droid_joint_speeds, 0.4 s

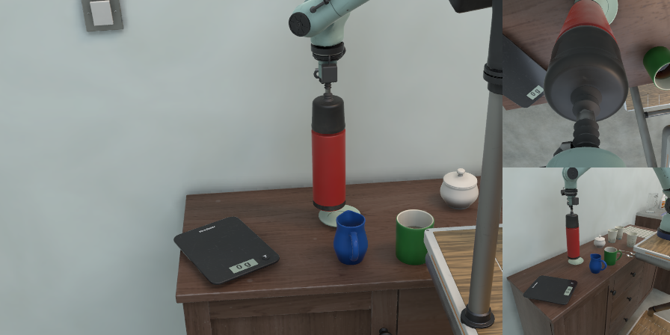R joints -52 35 1 88 -1 58 54, 674 378 315, 0 0 -100, 0 -100 0, 0. Camera -799 542 947, 88 1 -47, -2 -100 -6

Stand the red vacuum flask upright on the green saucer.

[0.07, 0.06, -0.02, 0.17, 0.01, -0.24, -0.09, 1.00]
